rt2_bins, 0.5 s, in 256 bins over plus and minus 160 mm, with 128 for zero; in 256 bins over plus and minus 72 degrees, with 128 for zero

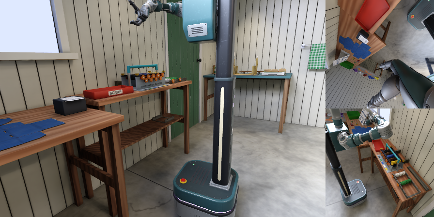R 406 160 1303, 4 99 14, -15 14 -98, 96, tips 15 -12 123, 23 106 124, 6 106 125, -10 40 66, -22 39 60. Base. Camera -282 1073 1015, 47 -85 -25, -88 -48 -4

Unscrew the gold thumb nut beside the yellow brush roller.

0 153 12 20 65 110 147 0 128 128 128 128 128 128 128 128 128 128 128 128 128 128 128 128 128 128
